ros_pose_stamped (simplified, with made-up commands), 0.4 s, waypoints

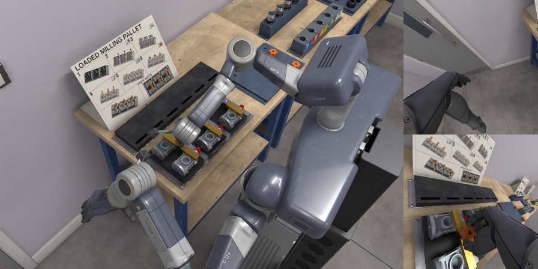R 470 38 102, 1 0 -100, 62 -78 1, 29, tips 14 24 124, 24 68 125, 6 68 125, -10 42 56, -22 42 51. L 403 440 271, -13 7 -99, -93 -35 10, 96, tips 15 12 123, 21 -106 124, 4 -106 125, -13 -107 122, -28 -104 102. Base. Camera -4 662 1215, 31 -50 -81, -83 -56 3
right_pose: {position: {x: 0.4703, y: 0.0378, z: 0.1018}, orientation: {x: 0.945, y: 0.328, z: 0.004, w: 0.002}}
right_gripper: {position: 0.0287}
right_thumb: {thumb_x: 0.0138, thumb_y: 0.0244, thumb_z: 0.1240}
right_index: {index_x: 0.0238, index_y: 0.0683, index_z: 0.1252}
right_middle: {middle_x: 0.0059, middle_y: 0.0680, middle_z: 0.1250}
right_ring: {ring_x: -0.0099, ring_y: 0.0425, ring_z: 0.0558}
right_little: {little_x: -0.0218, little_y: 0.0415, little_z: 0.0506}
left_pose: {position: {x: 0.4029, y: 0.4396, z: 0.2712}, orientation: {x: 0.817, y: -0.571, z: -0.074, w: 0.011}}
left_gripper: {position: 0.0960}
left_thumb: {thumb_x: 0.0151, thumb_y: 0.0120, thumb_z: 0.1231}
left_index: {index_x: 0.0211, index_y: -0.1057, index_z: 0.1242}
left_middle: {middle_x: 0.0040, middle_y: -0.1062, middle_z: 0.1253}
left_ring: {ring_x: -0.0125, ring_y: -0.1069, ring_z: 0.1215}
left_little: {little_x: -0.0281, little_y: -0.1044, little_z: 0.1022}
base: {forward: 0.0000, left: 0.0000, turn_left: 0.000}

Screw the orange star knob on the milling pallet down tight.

right_pose: {position: {x: 0.4708, y: 0.0378, z: 0.1022}, orientation: {x: 0.954, y: 0.298, z: 0.000, w: 0.003}}
right_gripper: {position: 0.0139}
right_thumb: {thumb_x: 0.0150, thumb_y: 0.0323, thumb_z: 0.1221}
right_index: {index_x: 0.0228, index_y: 0.0643, index_z: 0.1242}
right_middle: {middle_x: 0.0059, middle_y: 0.0649, middle_z: 0.1240}
right_ring: {ring_x: -0.0102, ring_y: 0.0419, ring_z: 0.0560}
right_little: {little_x: -0.0210, little_y: 0.0407, little_z: 0.0511}
left_pose: {position: {x: 0.4028, y: 0.4392, z: 0.2713}, orientation: {x: 0.817, y: -0.571, z: -0.075, w: 0.011}}
base: {forward: 0.0001, left: 0.0001, turn_left: 0.000}
